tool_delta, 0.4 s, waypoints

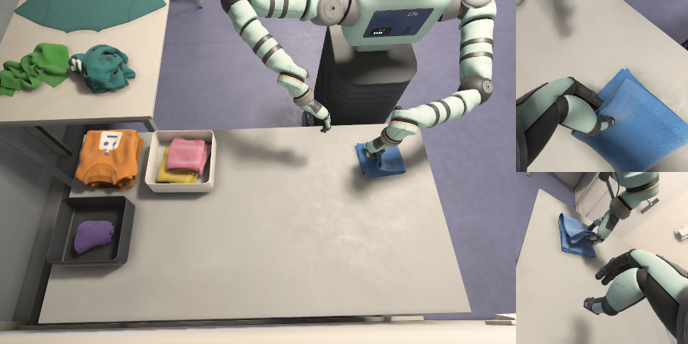R 173 894 591, 6 100 -5, 81 -7 -59, 33, tips 12 16 104, 18 62 106, 3 62 105. L 393 977 526, 46 89 6, 88 -46 13, 3, tips 13 -32 104, 17 -46 104, 3 -47 104. Base. Camera 1797, -3 91 42, 100 3 0

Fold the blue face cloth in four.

R500500500500500500501t500500500i500499500m500500500 L500483506490500500497t502485494i500509496m500502499 B500500500
